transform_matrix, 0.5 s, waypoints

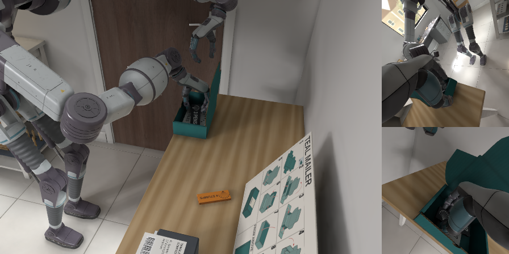R 688 177 849, 1 0 -100, 98 19 0, 43, tips 21 22 153, 30 85 155, 6 86 154. L 678 335 1013, 13 -11 -98, 67 75 1, 56, tips 21 -20 153, 30 -96 155, 6 -97 155. Base. Camera 938 -922 1593, -19 77 -60, 97 25 2
right matrix: -0.186 0.982 0.005 0.688 0.982 0.186 -0.002 0.177 -0.003 0.005 -1.000 0.849; gripper: 0.043; thumb: 0.021 0.022 0.153; index: 0.030 0.085 0.155; middle: 0.006 0.086 0.154
left matrix: -0.733 0.667 0.134 0.678 0.657 0.745 -0.111 0.335 -0.174 0.007 -0.985 1.013; gripper: 0.056; thumb: 0.021 -0.020 0.153; index: 0.030 -0.096 0.155; middle: 0.006 -0.097 0.155
base: 0.000 0.000 0.000

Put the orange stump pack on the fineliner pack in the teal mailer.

right matrix: -0.082 0.997 0.000 0.675 0.997 0.082 -0.003 0.138 -0.003 -0.001 -1.000 0.911; gripper: 0.062; thumb: 0.021 0.016 0.153; index: 0.030 0.097 0.155; middle: 0.006 0.097 0.154
left matrix: -0.733 0.667 0.134 0.677 0.657 0.745 -0.111 0.335 -0.174 0.007 -0.985 1.013; gripper: 0.057; thumb: 0.021 -0.019 0.153; middle: 0.006 -0.096 0.155
